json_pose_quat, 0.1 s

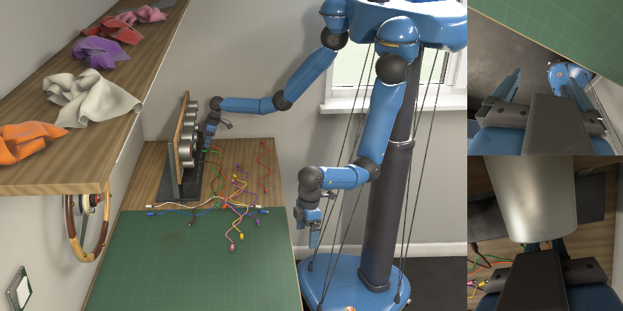R 585 -515 908, 27 -8 -96, -27 -96 0, 27. L 439 387 982, 0 0 -100, 0 -100 0, 94. Base. Camera 970 1509 1958, -22 -85 -48, -96 27 -3
{"right": {"position": [0.585, -0.515, 0.908], "rotation": [0.019, 0.981, -0.135, 0.141], "gripper": 0.027}, "left": {"position": [0.439, 0.387, 0.982], "rotation": [0.000, 1.000, 0.000, 0.000], "gripper": 0.094}, "base": [0.000, 0.000, 0.000]}

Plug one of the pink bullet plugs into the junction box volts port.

{"right": {"position": [0.579, -0.514, 0.913]}, "left": {"position": [0.439, 0.386, 0.982]}}
